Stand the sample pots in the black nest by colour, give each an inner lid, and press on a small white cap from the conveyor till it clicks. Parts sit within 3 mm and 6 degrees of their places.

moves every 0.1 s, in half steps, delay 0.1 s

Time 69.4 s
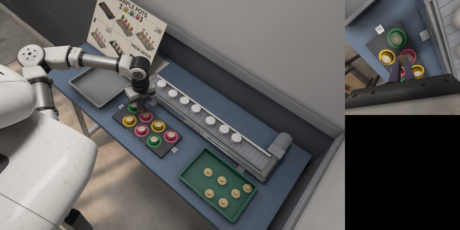C555 R483734420500600500584500554011e394677419

R464520545
R483522522
R496514506
hold
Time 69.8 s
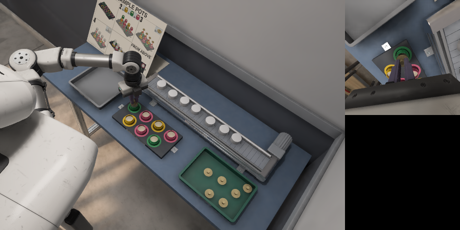C555 R477737428500600500584500554011e387680417

R499500498
hold
R500502500
R502510499
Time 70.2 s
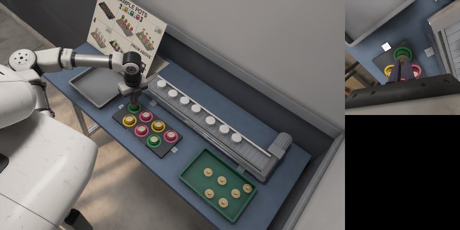C555 R477738428500600500584500554011e387680417

R502518499
R502518499499500498500
R500514500499500498513
hold
